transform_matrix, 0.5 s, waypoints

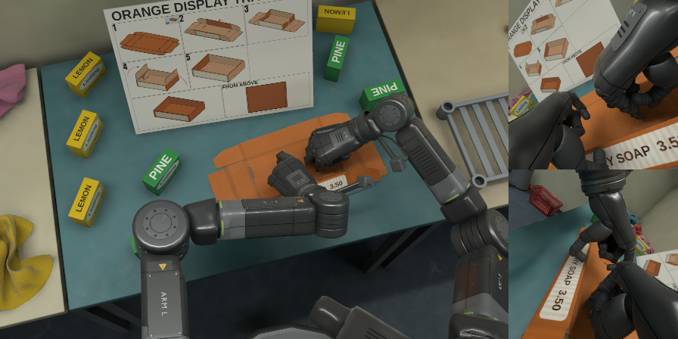R 525 -137 794, 0 19 -98, -8 98 19, 0, tips 21 44 80, 17 49 125, 6 44 75, -10 41 66, -23 39 60. L 498 -65 805, 17 5 -98, -93 -33 -17, 31, tips 18 -16 107, 16 -79 109, 6 -44 74, -10 -40 66, -21 -39 60. Base. Camera 104 102 1939, 36 -8 -93, -19 -98 1
right matrix: -0.997 -0.083 -0.002 0.525 -0.082 0.978 0.194 -0.137 -0.014 0.193 -0.981 0.794; gripper: 0.000; thumb: 0.021 0.044 0.080; index: 0.017 0.049 0.125; middle: 0.006 0.044 0.075; ring: -0.010 0.041 0.066; little: -0.023 0.039 0.060
left matrix: 0.337 -0.927 0.167 0.498 -0.941 -0.333 0.050 -0.065 0.010 -0.174 -0.985 0.805; gripper: 0.031; thumb: 0.018 -0.016 0.107; index: 0.016 -0.079 0.109; middle: 0.006 -0.044 0.074; ring: -0.010 -0.040 0.066; little: -0.021 -0.039 0.060
base: 0.000 0.000 0.000

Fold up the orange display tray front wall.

right matrix: -0.997 -0.080 -0.008 0.533 -0.081 0.982 0.172 -0.137 -0.006 0.172 -0.985 0.774; index: 0.014 0.062 0.127; middle: 0.006 0.043 0.075
left matrix: 0.180 -0.977 0.110 0.529 -0.984 -0.180 0.017 -0.060 0.003 -0.111 -0.994 0.818; gripper: 0.032; thumb: 0.014 -0.015 0.109; ring: -0.011 -0.041 0.066; little: -0.021 -0.038 0.060
